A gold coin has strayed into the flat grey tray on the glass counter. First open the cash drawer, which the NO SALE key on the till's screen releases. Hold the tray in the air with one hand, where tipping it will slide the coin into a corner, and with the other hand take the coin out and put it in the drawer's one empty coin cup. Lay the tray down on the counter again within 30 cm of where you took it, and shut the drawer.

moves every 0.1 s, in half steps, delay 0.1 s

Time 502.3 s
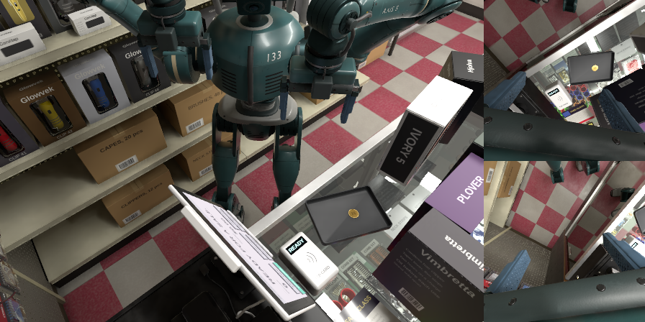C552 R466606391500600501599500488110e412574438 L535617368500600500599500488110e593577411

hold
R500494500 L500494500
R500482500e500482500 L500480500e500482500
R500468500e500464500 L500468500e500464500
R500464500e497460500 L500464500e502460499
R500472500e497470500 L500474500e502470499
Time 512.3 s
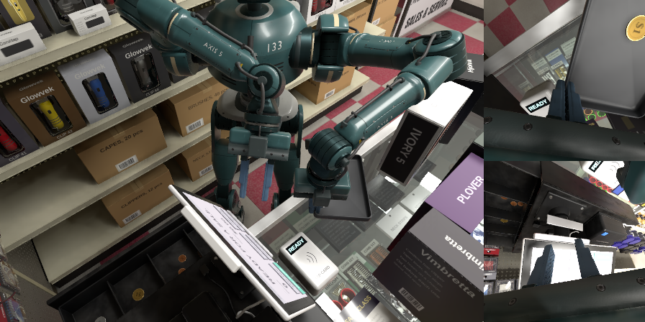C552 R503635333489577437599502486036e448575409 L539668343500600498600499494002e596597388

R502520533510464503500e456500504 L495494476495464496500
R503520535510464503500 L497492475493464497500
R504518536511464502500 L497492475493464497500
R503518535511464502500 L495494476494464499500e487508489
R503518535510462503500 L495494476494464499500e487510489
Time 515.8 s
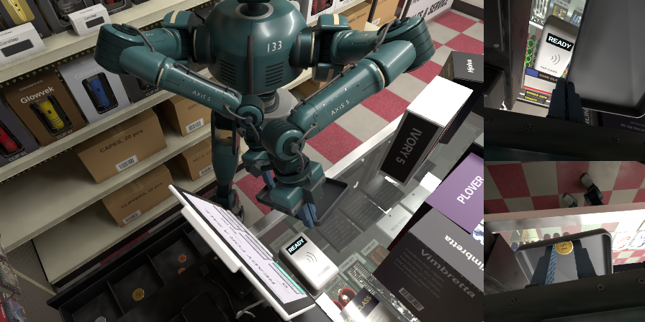C552 R519671364531591472566501575026e435592397 L534654328531591472567500575002e575588386

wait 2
R498490504
R491478509
R479460508500502500500
R462452505501502502500 L501500502
R439458494504504502500e448484527 L501502504502508499500
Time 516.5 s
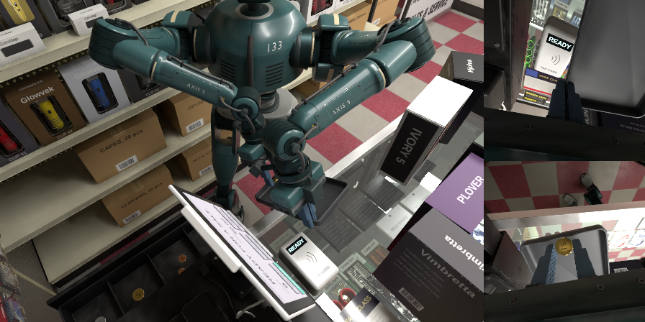C552 R516665366531591472567500574025e432590399 L534654328530591473566500575002e576588386

R420470481505508504500 L501504509504516499500
R407480471506510505500 L503508515509528499500
R401484463507510507500 L506512523510540497500
R405492450507510507500 L508514524510546497500
R410500439507510507500e467518509 L507514527512548496500e537502510
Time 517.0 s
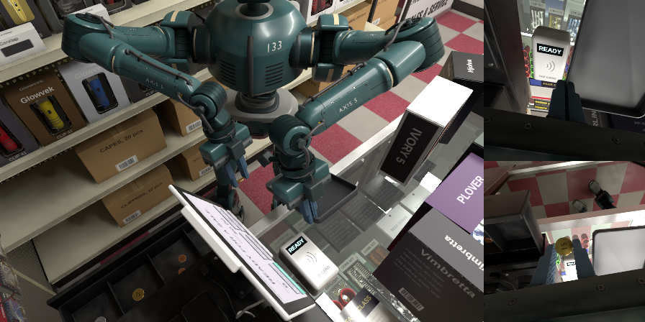C552 R493659359525594475572499569025e415590406 L535656332525593471583495556002e581589387

R418510431507512507500 L507514527513548498500e534504510
R428518431505510506500 L507514527513548498500e536508509
R452536443504508505500 L507514527512548496500e536512509
R476556456502506503500 L507514527512548496500e533514508
R497572468 L507514527512548496500e533514508
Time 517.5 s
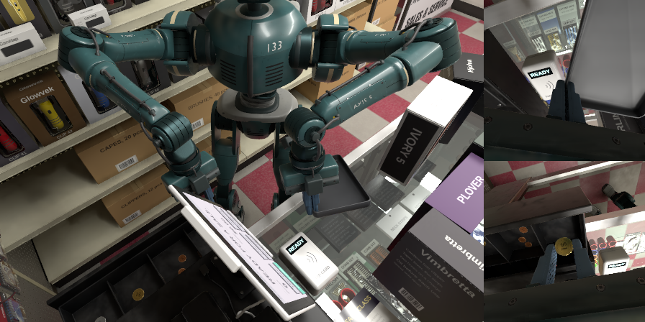C552 R475666341518596479578499562025e411598403 L537661340514595473599488508002e593591390

R510582476 L507514527513548498500e530514508
R514578482498500501500 L507516527512548496500e529514506
R512566486 L507518530512550496500e526516506
R509550489 L508518529512550496500e526516506
R506536491 L508518529512548496500e524518505
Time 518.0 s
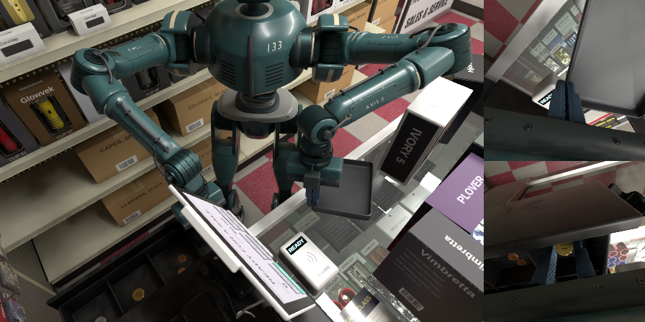C552 R477685336517596478578500562025e416607397 L539665347505598480592487462002e601595391

R505522494 L508518529512548496500e522516506
R503514498 L509518530512548496500
R500506500 L508518529512548496500
L508518529512548496500
L509520530512548496500
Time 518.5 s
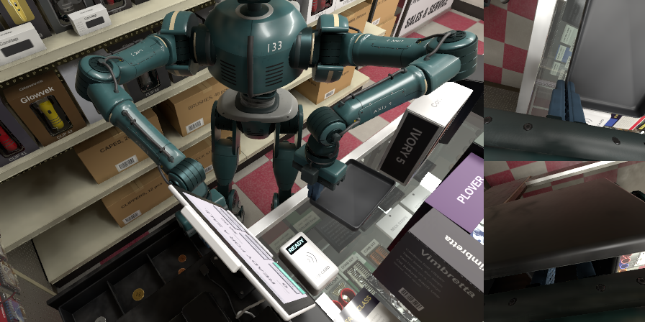C552 R478688335517596478578500562026e417609396 L541670354501599488568491427002e605599393

L509518530512548496500e512512503
L508518529512548496500e508510501
L509516526510544497500e508510501
L507512520508532497500e504508499
L504508512505522496500e502504499
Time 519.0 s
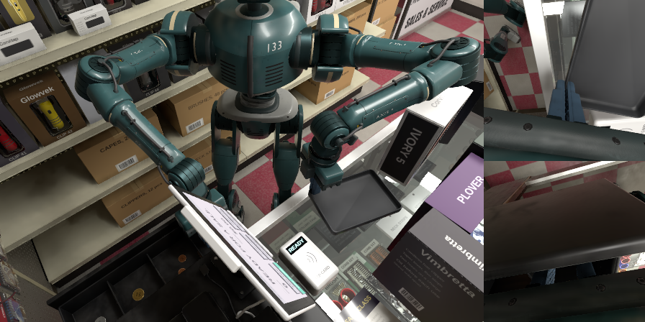C552 R478688335517596478578500562026e417609396 L543675362500600498532498405002e609603393

Le499500498
hold
L502500499500500500500
hold
hold
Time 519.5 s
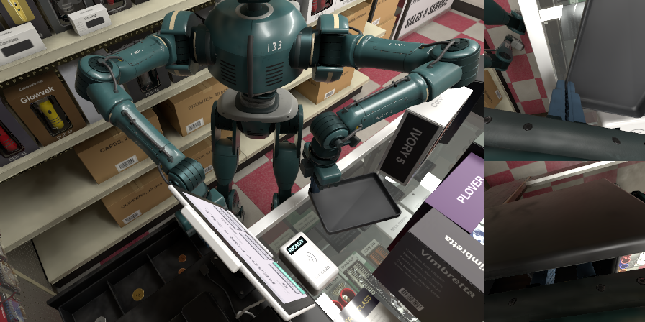C552 R478688335517596478578500562026e417609396 L543676363501600500525500403002e609604393

R500502500500500500513
hold
hold
R503502500
R501500502 L500502500
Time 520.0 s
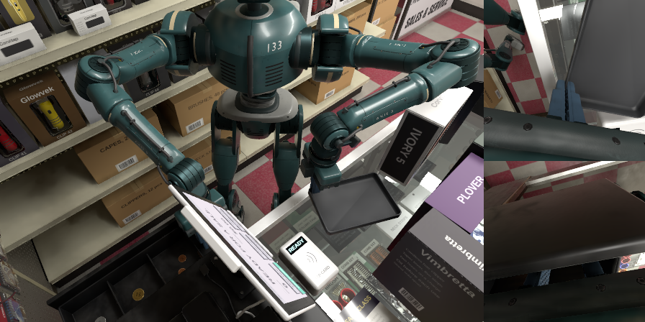C552 R478688335517596478578500562038e417609396 L543676363501600500525500403002e609604393

R498486504 L500522500
R495466506 L498544501498500501500
R489438513 L498560501500500503500
R485418521 L500564500
R474414522e471456535 L500548500
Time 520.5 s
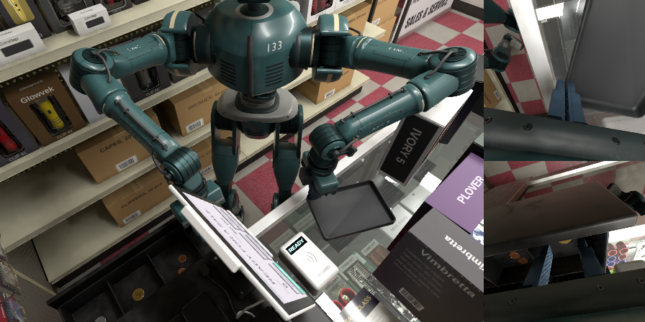C552 R476679338517596478578500562039e415605398 L543686363500600500525500403002e609608391

R461422521500500500476 L500526500498502501528
R436448517499500498500 L500510500
R413472513496500495500 L500504500500500500500e497494500
R399496511493500493500
R398508509489500491500e422526563 L499496498
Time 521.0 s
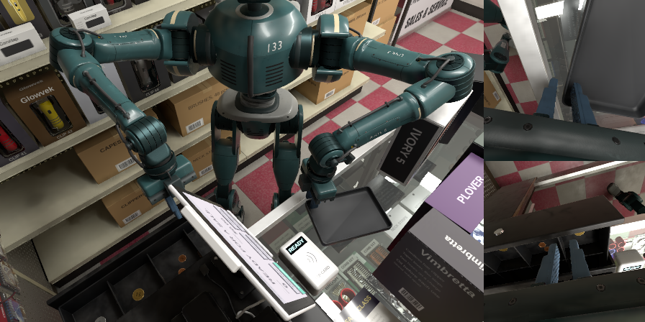C552 R457664342520595474578500562015e398601413 L543691363499600500524500403030e608610390

R417522505489500491500e440528553 L500482500
R443534499491498494500 L498464501
R474552494 L498436504
R495560489499500498500 L494410509500500500540
R504548492 L487398517e498456518
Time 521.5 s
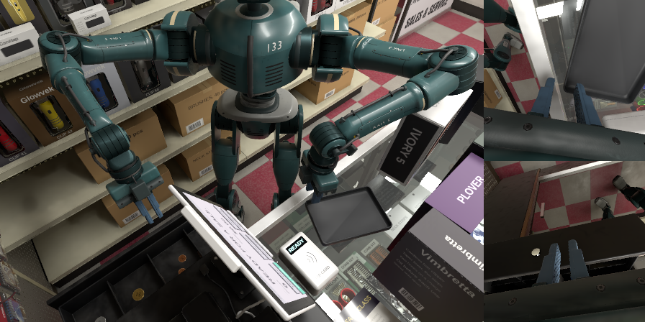C552 R444675342525592469578500563015e388608420 L542678364499600499524500403033e609606393

R504532495 L484400522e493452517
L485420521
R502504499 L489450513
R502500499 L495476506
L498492501
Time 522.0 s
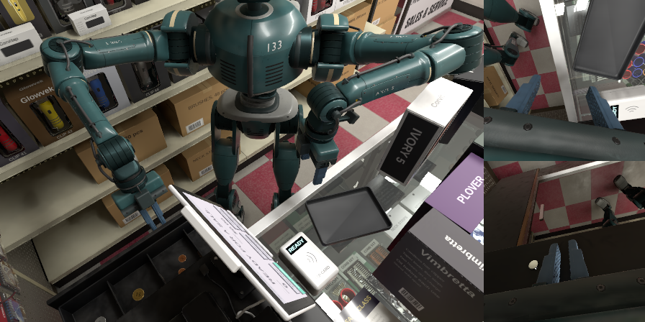C552 R445679341526591469578500562015e389610418 L539660368499600499524500403070e608598396

hold
hold
R506500491
R515500479498500501500
R532498459
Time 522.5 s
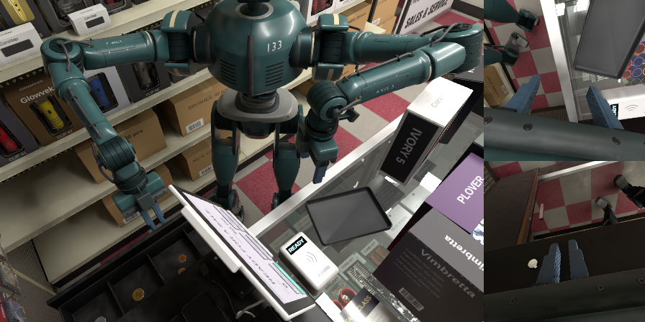C552 R446679340525591468578500562015e389610418 L539660368499600500524500403070e608597396

R545498443
R559498428e564500439
R561498424
R554498434
R541498448
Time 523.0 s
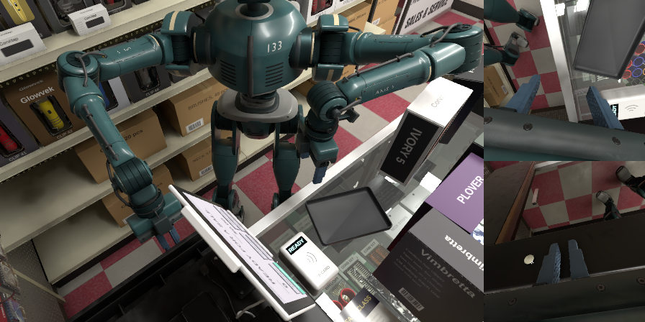C552 R458679324525592469578500562015e403611404 L539660368499600500524500403070e608598396

R532498462
R527498468
R521498475
R516498481
R509496491
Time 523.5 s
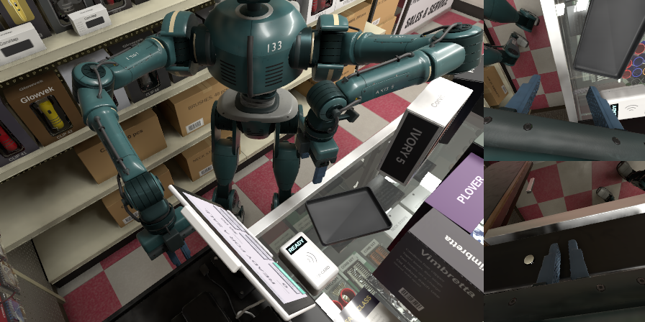C552 R465679316525592469578500562015e413614396 L539660368499600500524500403070e608598396

hold
hold
hold
R486496518499500498516
R468490541499500498540e453476534
R448474562500500500540
